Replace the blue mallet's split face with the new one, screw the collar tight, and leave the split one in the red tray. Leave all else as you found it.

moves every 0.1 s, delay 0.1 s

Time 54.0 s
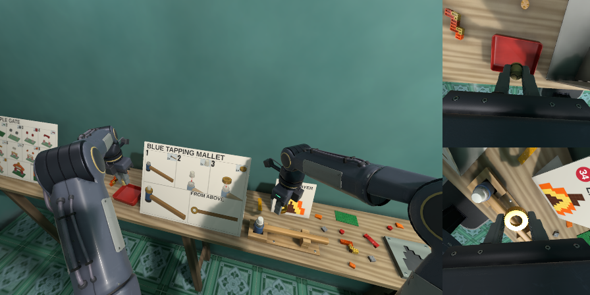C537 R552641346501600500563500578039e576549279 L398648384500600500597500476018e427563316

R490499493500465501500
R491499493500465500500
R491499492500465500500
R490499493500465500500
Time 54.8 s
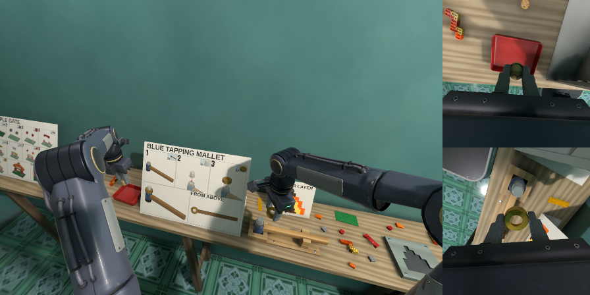C537 R543640341501600500457500590039e580551279 L398648384500600500597500476018e427563316

R490499492499465500500
R491499492500464500500
R491499493500465501500
R491499493500465501500
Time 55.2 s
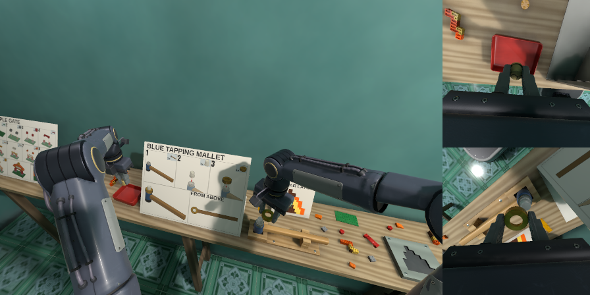C537 R539640338500600500421500561039e582552279 L398648384500600500597500476018e427563316

R490499493500465500500
R491499493500468500500
R493499495500475500500
R496499496500483500500
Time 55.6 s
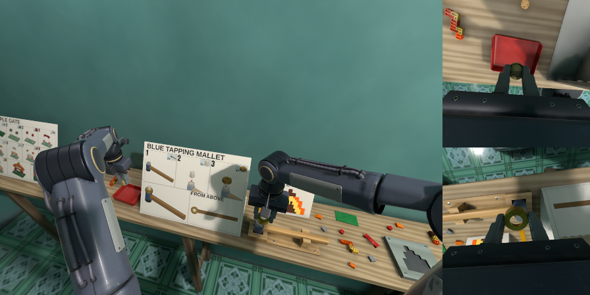C537 R535640336500600500401501516039e583553281 L398648384500600500597500476018e427563316

R498499497500491500500
hold
hold
hold
R501501503
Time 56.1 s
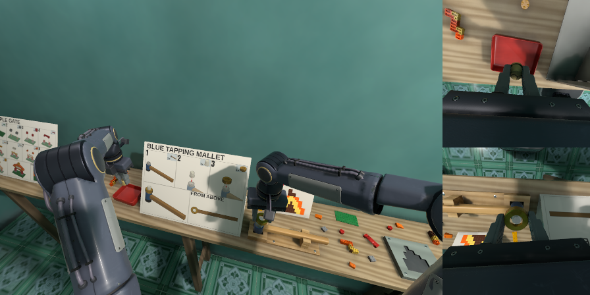C537 R535640336501600499401501511039e583554281 L398648384500600500597500476018e427563316

R502504506
R503509509
R503511511
R502511508501500501500
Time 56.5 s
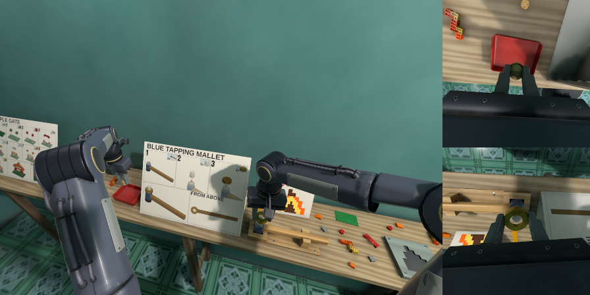C537 R535643339501600499401501511039e583556285 L398648384500600500597500476018e427563316

R501510504
R501510500
R501510499
R501510499
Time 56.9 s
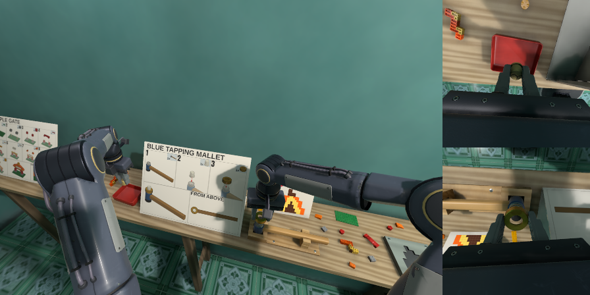C537 R535648341500600500401500511039e583558287 L398648384500600500597500476018e427563316

R501510499
R501509499
R501507499500502500500
R500505499500514500500
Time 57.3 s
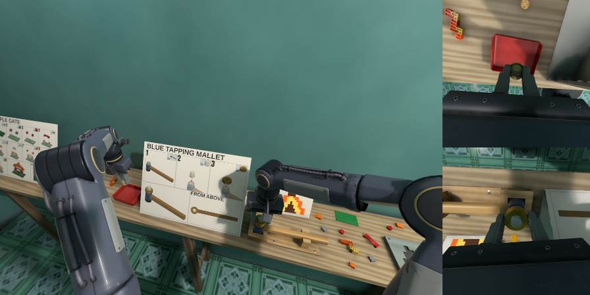C537 R535652341500600500401500511039e583559288 L398648384500600500597500476018e427563316

R500504499500529500500
R500502498500543500500
R500502498500552500500
R501502499500555500500
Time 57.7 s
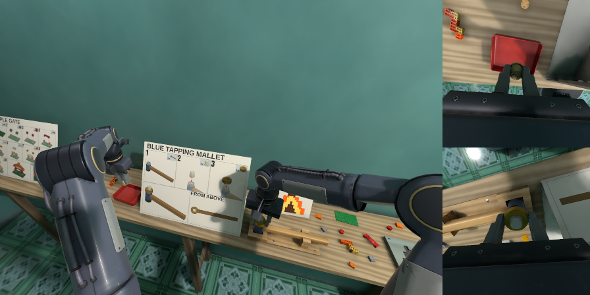C537 R535652341500600500424500565039e579556287 L398648384500600500597500476018e427563316

R501502499500556501500
R501502499500557501500
R500502499500558500500
R500501499500558500500
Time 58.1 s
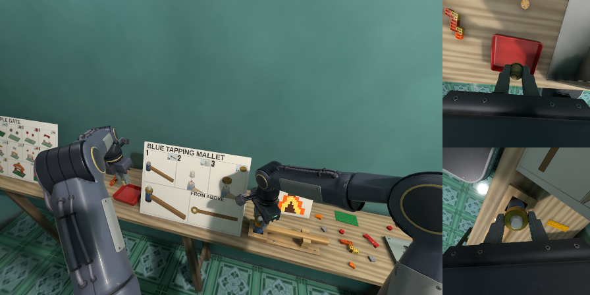C537 R536652341500600500485500599039e573553285 L398648384500600500597500476018e427563316

R501501499500557500500
R501501499500556500500
R501501499500557500500
R500501499500558500500
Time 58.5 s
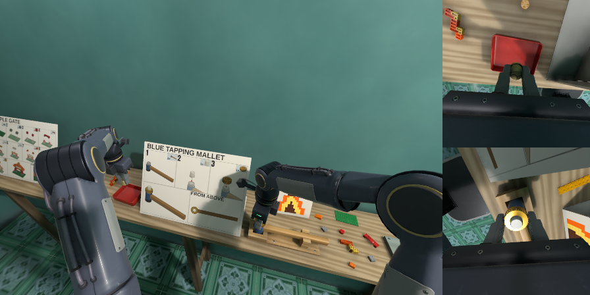C537 R536653341500600500571500570039e566550283 L398648384500600500597500476018e427563316

R500501499500557500500
R500501499500556500500
R501501499500556500500
R501501499500557501500
